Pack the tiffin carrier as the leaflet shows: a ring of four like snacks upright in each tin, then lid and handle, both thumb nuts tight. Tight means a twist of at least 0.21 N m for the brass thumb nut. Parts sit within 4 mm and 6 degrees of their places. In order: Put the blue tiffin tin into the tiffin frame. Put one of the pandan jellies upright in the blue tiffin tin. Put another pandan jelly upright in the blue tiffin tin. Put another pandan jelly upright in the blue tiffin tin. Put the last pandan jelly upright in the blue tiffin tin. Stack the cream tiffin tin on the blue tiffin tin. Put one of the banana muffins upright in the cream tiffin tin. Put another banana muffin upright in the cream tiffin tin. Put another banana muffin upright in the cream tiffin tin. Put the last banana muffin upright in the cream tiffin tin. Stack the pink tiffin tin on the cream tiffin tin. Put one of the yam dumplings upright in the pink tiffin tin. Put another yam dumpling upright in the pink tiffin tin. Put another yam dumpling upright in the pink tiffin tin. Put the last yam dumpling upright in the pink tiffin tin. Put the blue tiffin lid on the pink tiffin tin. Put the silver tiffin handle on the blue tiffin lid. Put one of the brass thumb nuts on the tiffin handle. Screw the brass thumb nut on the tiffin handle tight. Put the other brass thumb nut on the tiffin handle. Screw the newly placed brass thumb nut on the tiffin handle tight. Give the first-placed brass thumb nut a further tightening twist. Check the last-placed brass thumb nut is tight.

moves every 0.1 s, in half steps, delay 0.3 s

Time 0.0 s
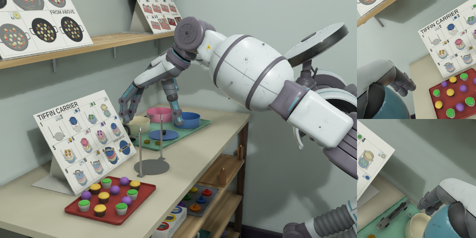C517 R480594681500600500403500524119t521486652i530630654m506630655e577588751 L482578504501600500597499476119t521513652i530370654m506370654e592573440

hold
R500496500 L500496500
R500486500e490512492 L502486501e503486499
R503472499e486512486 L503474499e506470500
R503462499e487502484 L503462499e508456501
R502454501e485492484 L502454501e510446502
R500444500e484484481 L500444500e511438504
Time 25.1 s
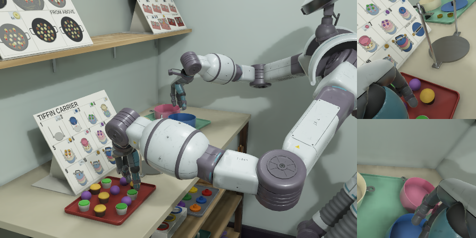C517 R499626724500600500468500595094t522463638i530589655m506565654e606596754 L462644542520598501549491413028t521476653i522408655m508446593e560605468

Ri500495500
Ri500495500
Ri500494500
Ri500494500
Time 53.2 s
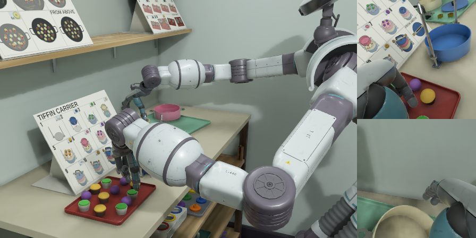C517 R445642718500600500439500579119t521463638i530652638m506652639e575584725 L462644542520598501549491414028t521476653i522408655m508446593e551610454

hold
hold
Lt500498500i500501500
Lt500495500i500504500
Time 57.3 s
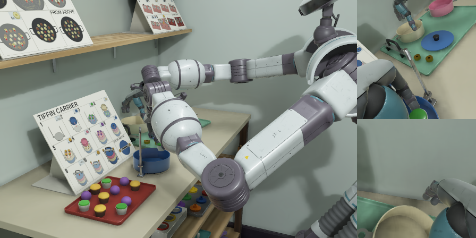C517 R445642718500600500439500579119t521463638i530652638m506652639e575584724 L482636609520598500549490413013t522465653i523419654m509444578e531621491

hold
hold
hold
L500516500
L500534500
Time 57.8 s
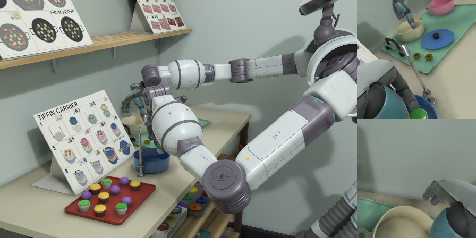C517 R445641718500600500439500579119t521463638i530652638m506652639e575584724 L482639609519598501549491413013t522465653i523419654m509444578e532622491

L503544499500502500500
L500540500
L500534500
L500528500t500494499i501505499
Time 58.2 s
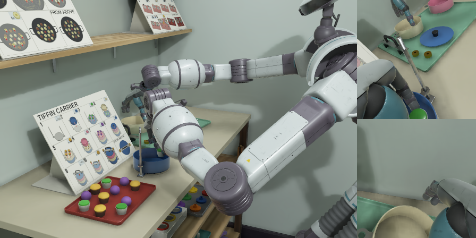C517 R445642718500600500439500579119t521463638i530652638m506652639e575584724 L482643609520598501549491413013t522465653i523419654m509444578e533623491

L500516500500500500500t500498500i500502500
Lt500501500i500499500
hold
Lt500501500i500499500
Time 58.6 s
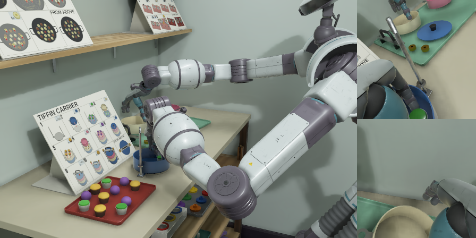C517 R445642718500600500439500579119t521463638i530652638m506652639e575584724 L482650609519598501549491413013t522465653i523419654m509444578e536626490

Lt500501500i500499500
Lt500503500i499497500
Lt500504500i499496500
hold
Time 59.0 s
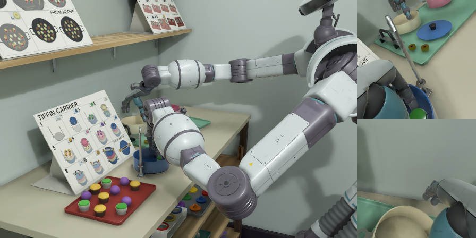C517 R445641718500600500439500579119t521463638i530652638m506652639e575584724 L482650609520598501548491413016t522467653i523417654m509444578e536626490

Lt500503500m500501504
Li500499500m500502508
Lt500502500i500499500m500501510
Li500498500m500501509
